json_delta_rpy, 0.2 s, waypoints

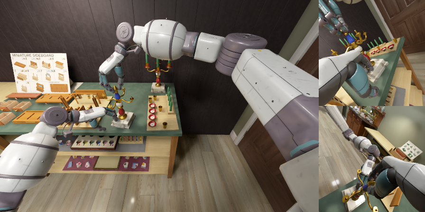R 795 -46 248, 0 0 -100, -9 100 0, 15, tips 21 39 153, 34 74 155, 9 75 154. L 770 40 42, 13 -34 -93, -30 88 -36, 61, tips 22 -17 153, 30 -99 155, 6 -99 154. Base. Head -24 40. Camera 217 -35 564, 70 -32 -64, -41 -91 0

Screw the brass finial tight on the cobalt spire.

{"right": {"position": {"x": 2.1, "y": -0.1, "z": -2.6}, "rotation": {"roll": 0.0, "pitch": 0.2, "yaw": -0.6}, "grip": 0.00, "thumb": {"thumb_x": 2.9, "thumb_y": 22.6, "thumb_z": -6.8}, "index": {"index_x": -2.3, "index_y": -11.4, "index_z": -4.3}, "middle": {"middle_x": -0.2, "middle_y": -10.1, "middle_z": -4.1}}, "left": {"position": {"x": -0.5, "y": 0.5, "z": -16.2}, "rotation": {"roll": 2.0, "pitch": 1.7, "yaw": 0.0}, "grip": 0.48, "thumb": {"thumb_x": 0.0, "thumb_y": 0.6, "thumb_z": 0.0}, "index": {"index_x": 0.0, "index_y": 0.1, "index_z": 0.0}, "middle": {"middle_x": 0.2, "middle_y": 8.0, "middle_z": 0.6}}}
